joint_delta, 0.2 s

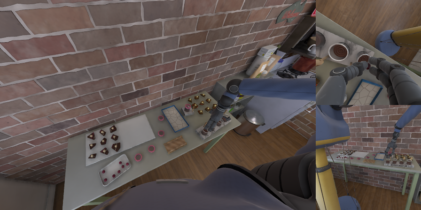R joints 93 78 -121 117 -65 3 -5, 474 -487 122, -17 20 -96, -64 72 26, 1, tips 0 -13 177, 15 9 177, -15 13 179. Torso joints 918. Base. Camera 131 -25 880, 64 -12 -76, -19 -98 -1

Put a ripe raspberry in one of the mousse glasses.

R485496497491515494493499t500502499i500500500m500497499 B500500500
